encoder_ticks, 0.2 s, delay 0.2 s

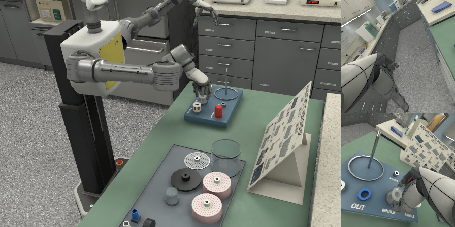R joints 91 24 -89 119 58 -100 135, 539 74 85, -1 2 -100, 94 -34 -1, 27, tips 14 21 134, 17 80 136, 7 49 67, -11 46 60. L joints -5 80 37 132 73 -100 50, 443 540 274, -1 -1 -100, -93 -36 1, 104, tips 9 10 133, 25 -112 135, 7 -113 135, -11 -113 131. Torso joints 696. Base. Camera 888 -1303 954, -29 77 -56, 95 31 -7
3079,2323,1035,3406,2703,916,3582,27,14,21,134,17,80,136,7,49,67,-11,46,60,1993,2958,2474,3547,2877,914,2621,104,9,10,133,25,-112,135,7,-113,135,-11,-113,131,696,0,0,2048

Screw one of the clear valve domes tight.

3118,2299,1018,3378,2782,895,3676,12,15,32,132,17,67,133,7,49,68,-11,46,60,1993,2959,2476,3548,2879,913,2622,104,9,10,133,25,-112,135,7,-113,135,-11,-113,131,696,0,0,2048
